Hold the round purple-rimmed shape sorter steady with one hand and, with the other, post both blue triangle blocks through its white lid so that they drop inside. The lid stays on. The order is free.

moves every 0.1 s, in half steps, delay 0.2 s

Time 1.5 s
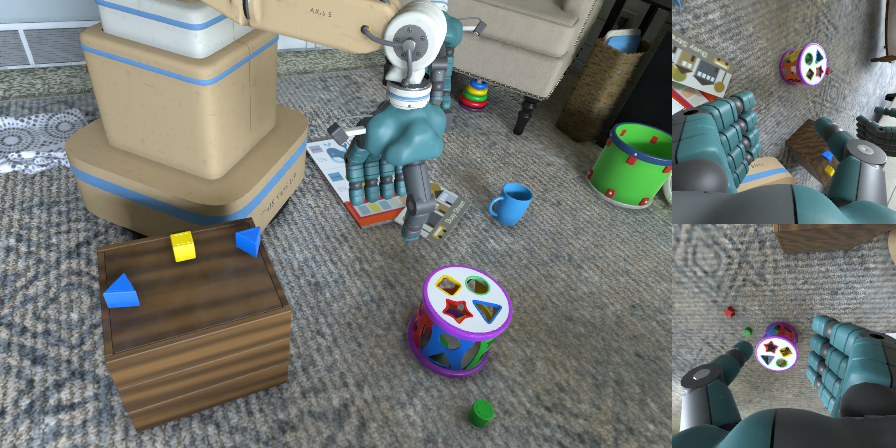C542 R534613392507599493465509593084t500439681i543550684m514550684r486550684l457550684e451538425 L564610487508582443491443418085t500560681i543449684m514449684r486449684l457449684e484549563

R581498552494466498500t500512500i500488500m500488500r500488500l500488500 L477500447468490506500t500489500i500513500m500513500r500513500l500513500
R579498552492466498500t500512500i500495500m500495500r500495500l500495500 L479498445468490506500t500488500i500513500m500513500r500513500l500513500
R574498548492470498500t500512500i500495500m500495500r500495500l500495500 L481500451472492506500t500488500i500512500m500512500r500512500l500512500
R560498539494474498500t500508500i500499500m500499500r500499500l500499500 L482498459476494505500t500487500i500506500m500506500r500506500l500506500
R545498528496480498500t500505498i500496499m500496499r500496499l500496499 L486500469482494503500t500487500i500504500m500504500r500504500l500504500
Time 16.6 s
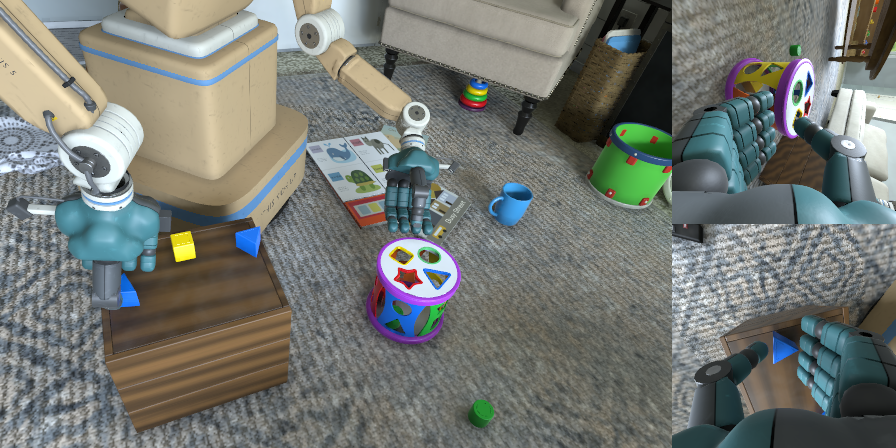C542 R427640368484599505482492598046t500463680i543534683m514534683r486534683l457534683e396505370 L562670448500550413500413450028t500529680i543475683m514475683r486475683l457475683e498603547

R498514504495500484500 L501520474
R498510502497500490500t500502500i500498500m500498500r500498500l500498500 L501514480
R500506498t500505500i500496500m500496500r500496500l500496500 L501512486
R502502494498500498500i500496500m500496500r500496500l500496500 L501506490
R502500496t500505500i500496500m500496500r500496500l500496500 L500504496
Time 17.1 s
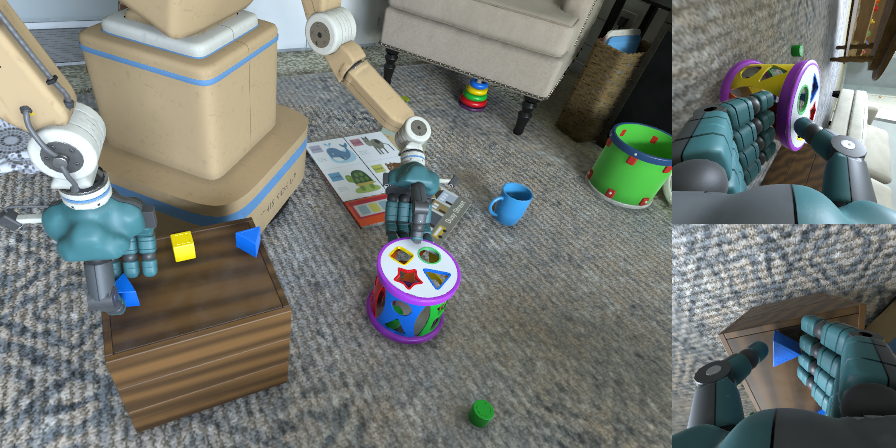C542 R427644368500600501481499598045t500463680i543534683m514534683r486534683l457534683e399501370 L562675441501549413500413451028t500529680i543475683m514475683r486475683l457475683e505599540

Rt500505499i500498500m500498500r500498500l500498500
Rt500501500
Rt500504499i500499500m500499500r500499500l500499500
Rt500510497i500496499m500496499r500496499l500496499
Rt500504500i500496500m500496500r500496500l500496500
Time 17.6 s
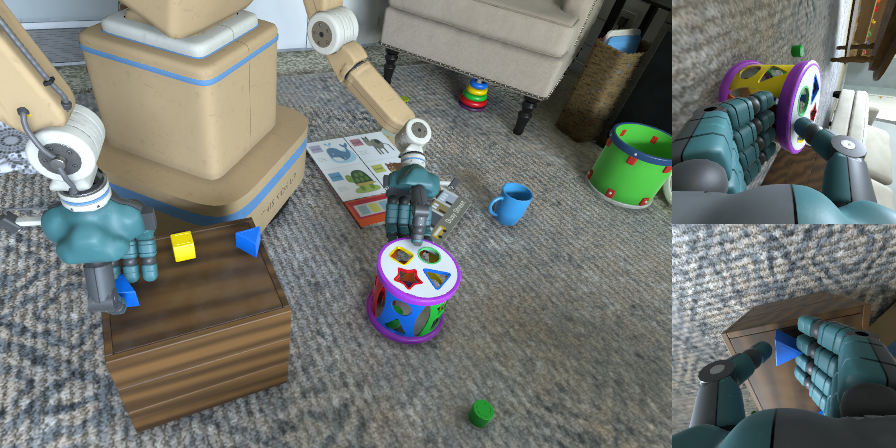C542 R427644367500600500481500598035t500468680i543530683m514530683r486530683l457530683e397501370 L562676440501550413500413450028t500529680i543475683m514475683r486475683l457475683e506598539

Rt500503501i500496500m500496500r500496500l500496500
Rt500496502i500497501m500497501r500501501l500497501
Ri500496500m500496500l500496500 L500502500
Ri500496500m500496500r500503500l500496500
Ri500495500m500495500l500495500
Rt500508497i500497499m500497499r500497499l500497499
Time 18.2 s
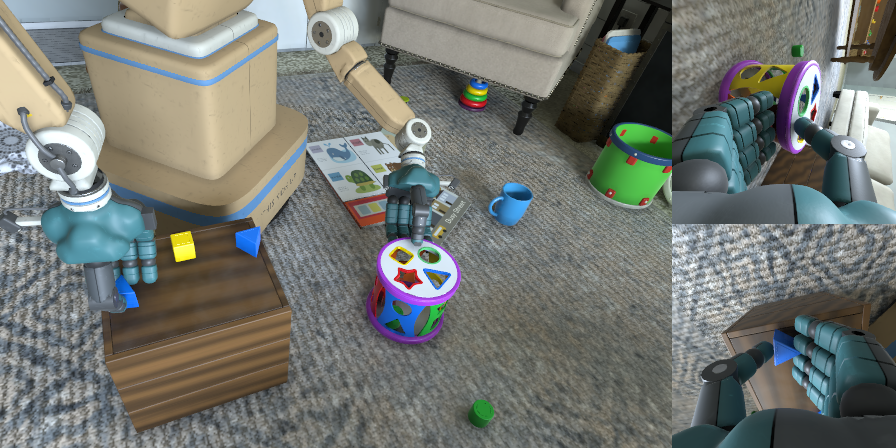C542 R427644367500600500481500598028t500471680i543525683m514525683r486525683l457525683e397501370 L562676440501550413500413450028t500529680i543475683m514475683r486475683l457475683e506598539

Rt500517494i500495498m500495498r500495498l500495498
R498500500t500522492i500493497m500493497r500493497l500493497
R500494500504500508500m500493498r500493498 L500506500
R500486500507500518500i500493498m500492497r500492497l500493498 L500512500i500503500m500503500r500503500l500503500
R504480500509500524500t500516495 L500512502i500505500m500505500r500505500l500505500
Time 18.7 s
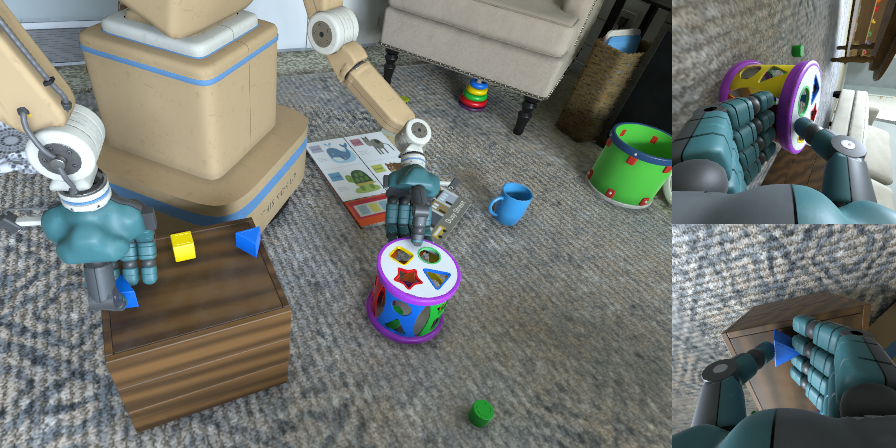C542 R427644366500600500481500598022t500475679i543523683m514523683r486523683l457523683e398501370 L562676440501550413500413450028t500529680i543475683m514475683r486475683l457475683e506598539

R502478500509500526500 Lt500500501
R502478502511500527500m500491498 Lt500499500i500505500m500505500r500505500l500505500
R502476504511500525500 Lt500499500i500505500m500505500r500505500l500505500
R502472504509500521500 Li500505500m500505500r500505500l500505500
R500470502505500514500 Lt500493498i500501499m500501499r500501499l500501499
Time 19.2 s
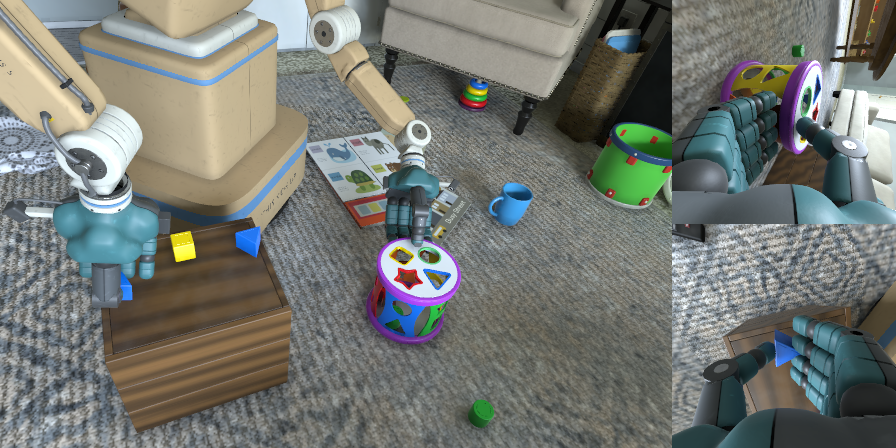C542 R427639366480598508482489598021t500476679i543523683m514523683r486523683l457523683e396506370 L563677440501549413499413451027t500532681i543479684m514479684r486479684l457479684e508598538

R500480502504500508500 Lt500492498m500499499r500499499
R498492502
hold
Lm500501500r500501500
hold
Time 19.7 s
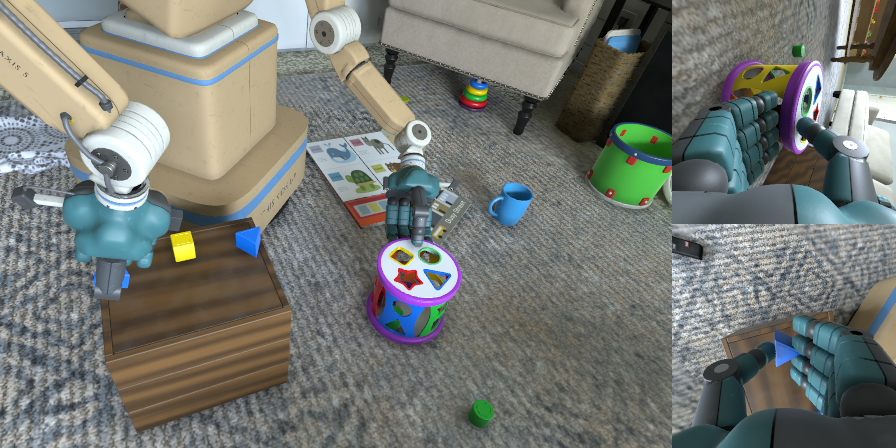C542 R427633367469594513484481597021t500476679i543523683m514523683r486523683l457523683e397507369 L563677440501550413499413450026t500532681i543481683m514481683r486481683l457481683e508598538

hold
hold
hold
hold
hold
hold
hold
hold
hold
Lm500501500
hold
Lr500501500
Rt500515495m500491497r500491497
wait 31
Rt500514496m500490497r500490497
hold
hold
hold
R522498509498496496500
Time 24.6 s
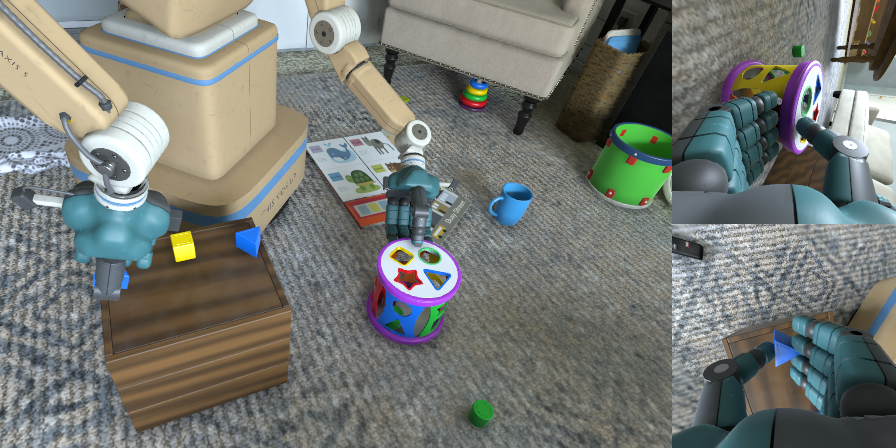C542 R427633367469594513484481597021t500475679i543522683m514522683r486522683l457522683e397507369 L563677440501550413499413450026t500532681i543480683m514480683r486480683l457480683e508598538

R549494517498494492500
R575492524497490488500
R592494531497488486500
R600496535497488486500
R602500534497488484500
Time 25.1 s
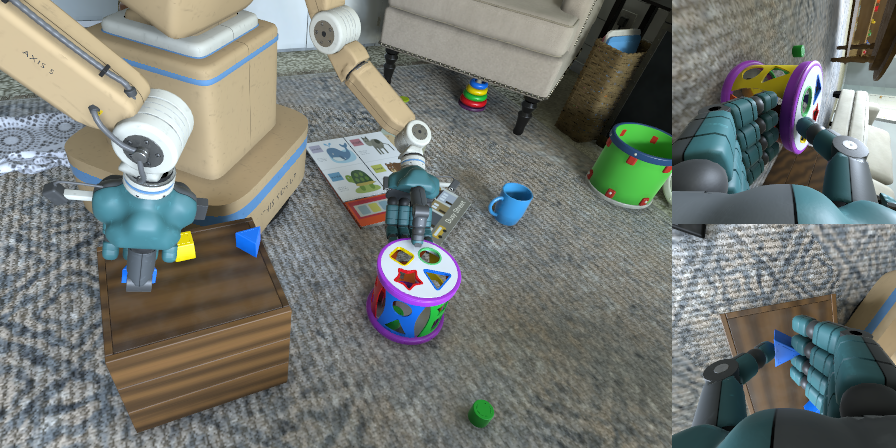C542 R439632370474596510477484596021t500475679i543522683m514522683r486522683l457522683e395512369 L563677440501550413499413450026t500532681i543480683m514480683r486480683l457480683e508598538

R602502534495486484500
R602502536495486486500
R602502536495488488500
R602504536497488488500
R602506534497486488500
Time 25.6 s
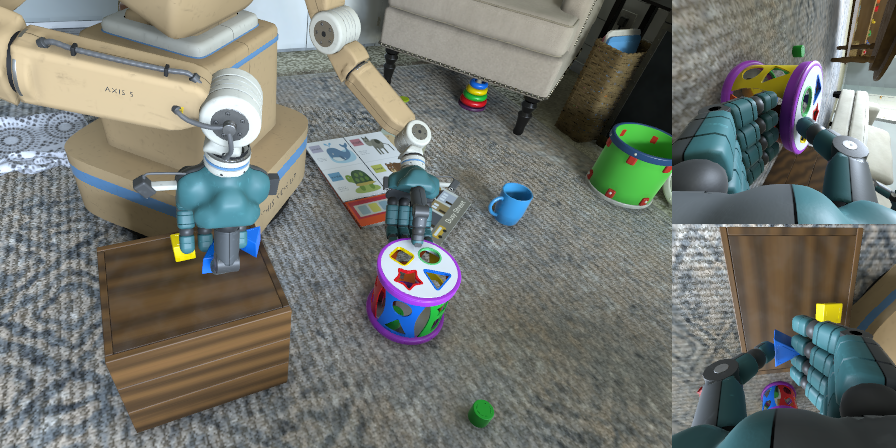C542 R467631379486599504465491593021t500475679i543522683m514522683r486522683l457522683e394548374 L563677440501550413499413450026t500532681i543480683m514480683r486480683l457480683e508598538

R602508534495486490500
R602508536495488490500
R600510535494488492500
R600512533496486492500 Li500501500l500501500
R602514534496486492500
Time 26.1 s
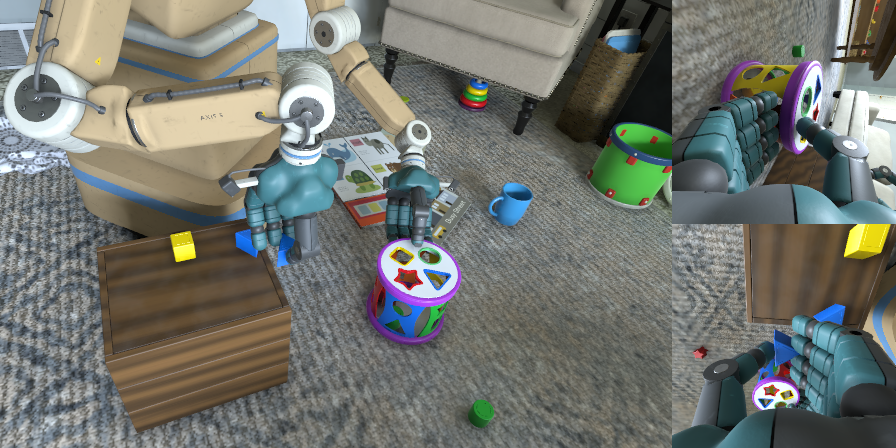C542 R495633387495600500453498588021t500475679i543522683m514522683r486522683l457522683e415581389 L563677440501550413500413450026t500532681i543480683m514480683r486480683l457480683e507598538

R600516531494488494500
R600518533494488496500
R600520533496486496500
R600524531496486496500
R599526529496488496500
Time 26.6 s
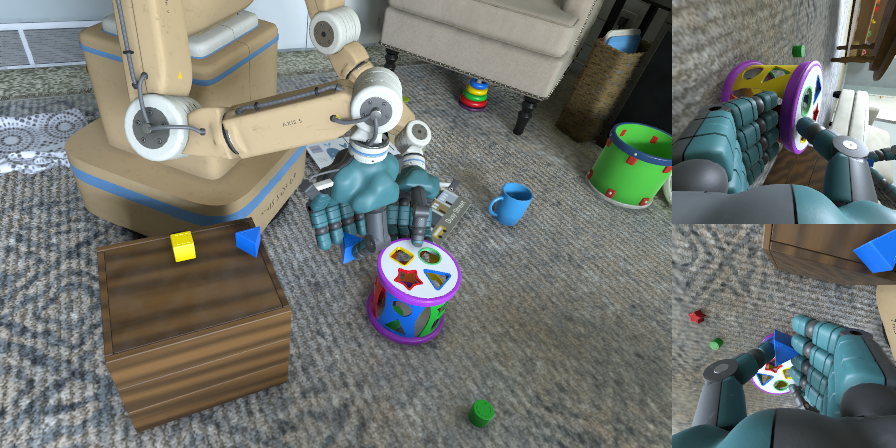C542 R523637396500600497443502582021t500475679i543522683m514522683r486522683l457522683e442596408 L563677440501550413500413450026t500532681i543481683m514481683r486481683l457481683e507598538

R598530531496488498500
R599534529496486498500
R597538529498486498500
R593544529498488498500
R587550527498488498500
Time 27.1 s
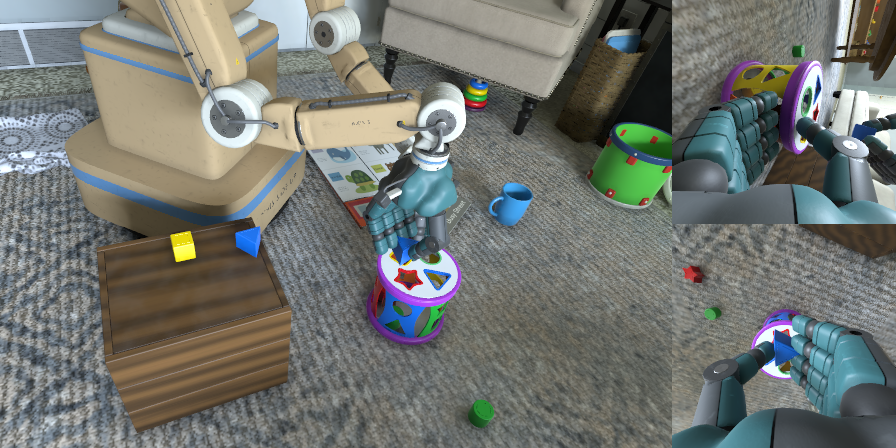C542 R550645404500600495433504574021t500475679i543522683m514522683r486522683l457522683e467595422 L563677440501550413500413450026t500532681i543481683m514481683r486481683l457481683e507598538

R571552522498488498500
R555548515498490498500
R538538510498494498500
R522528503498496498500
R508516498
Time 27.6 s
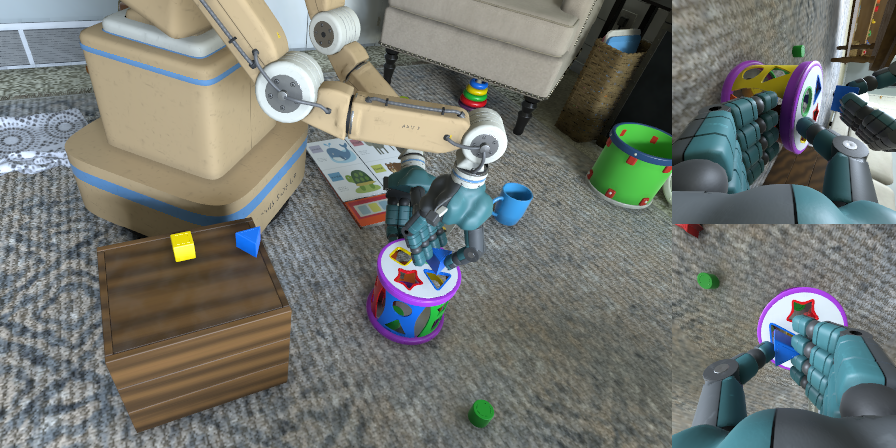C542 R569657410499600495425503566021t500475679i543522683m514522683r486522683l457522683e487584429 L563677440501550413500413450026t500532681i543481683m514481683r486481683l457481683e507598538

R500508498
hold
hold
hold
hold
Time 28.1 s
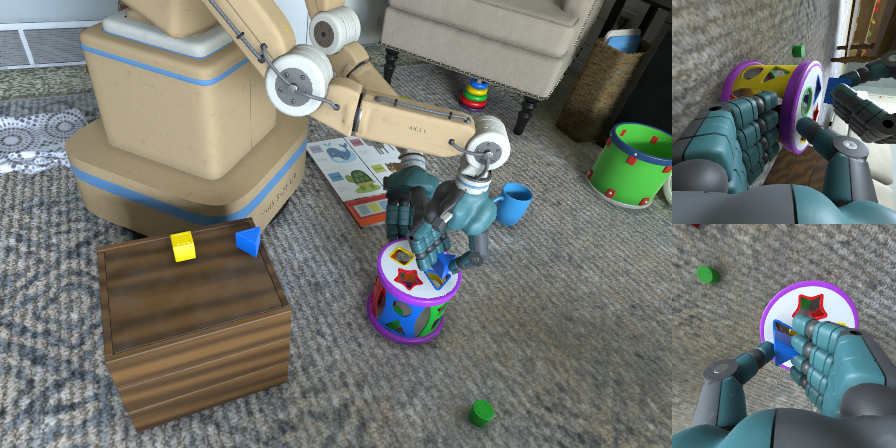C542 R572660410500600494424504565021t500475679i543522683m514522683r486522683l457522683e491581430 L563677440501550413500413450026t500532681i543481683m514481683r486481683l457481683e507598538

R498500498
hold
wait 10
R498506500
R496512498498500500500
R496514498
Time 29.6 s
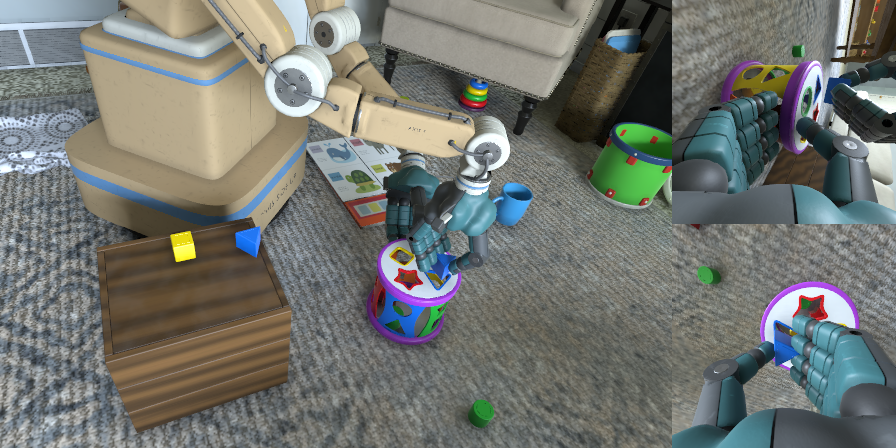C542 R572660410500600494424504565021t500475679i543522683m514522683r486522683l457522683e491581430 L563677440501550413500413450026t500532681i543481683m514481683r486481683l457481683e507598538

R498512500
R500510502
R498510502498498500500
R496508502
R496508502
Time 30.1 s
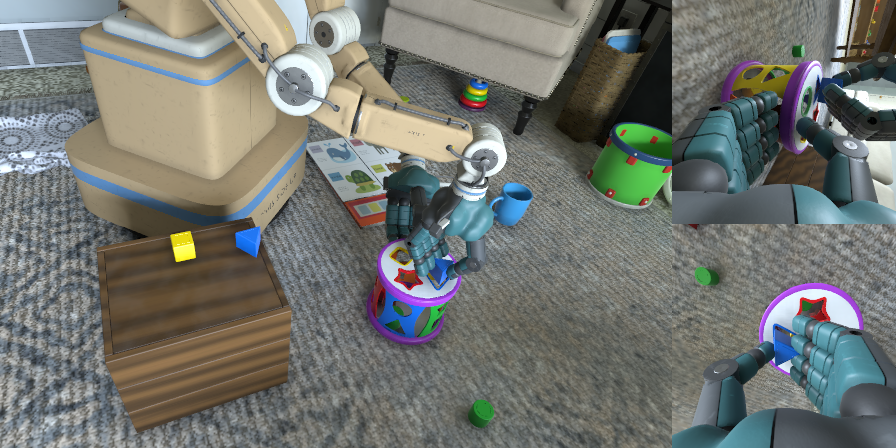C542 R571663409500600493424504565021t500475679i543522683m514522683r486522683l457522683e491581430 L563677440501550413500413450026t500532681i543481683m514481683r486481683l457481683e507598538

R494506502
R494504504
R494504504
R496506502
R498506502
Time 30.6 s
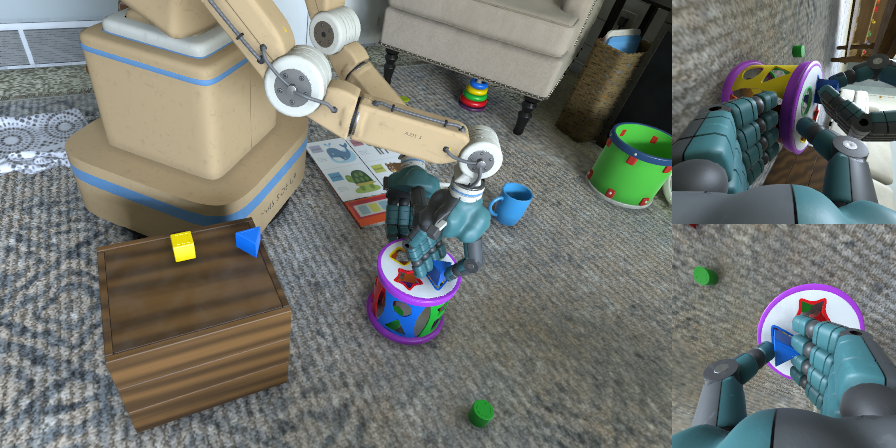C542 R571665410500600493424505565021t500475679i543522683m514522683r486522683l457522683e491582431 L563677440501550413500413450026t500532681i543481683m514481683r486481683l457481683e507598538

R500504504502500500500
R500502502506500500500
R498502500510500499500
R498504498514500501500
R498506496514498501500
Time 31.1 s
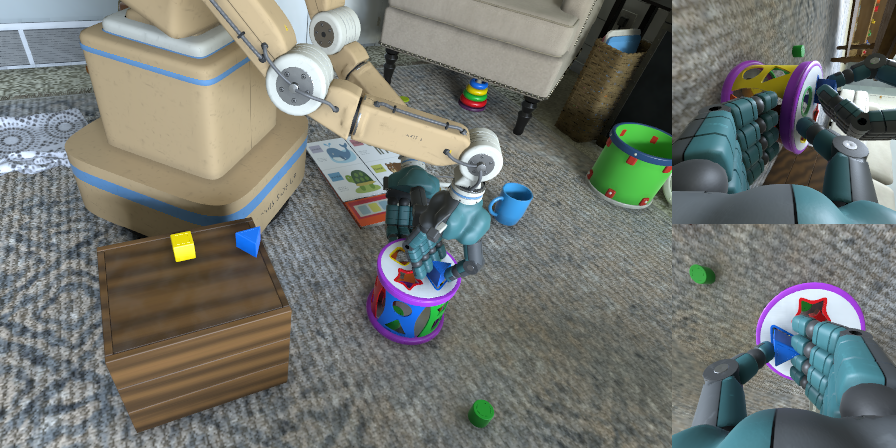C542 R571665410500600495424503565021t500475679i543522683m514522683r486522683l457521683e491581430 L563677440501550413500413450026t500532681i543481683m514481683r486481683l457481683e507598538

R498504498510500501500
R498500500
hold
hold
hold
